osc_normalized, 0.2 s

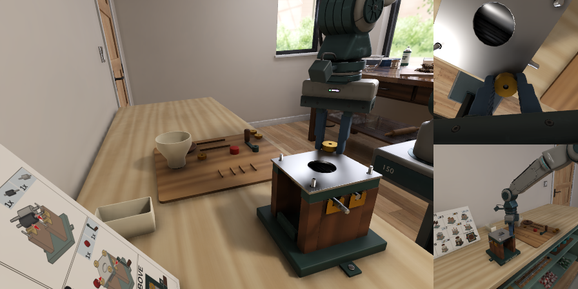R 505 42 157, 0 0 -100, 55 -83 0, 27. Base. Camera 824 374 342, -25 -89 -39, -95 30 -6

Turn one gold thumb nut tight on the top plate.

[0.003, -0.002, 0.000, 0.000, -0.002, -0.274, 1.00, 0.000, 0.000, 0.000]
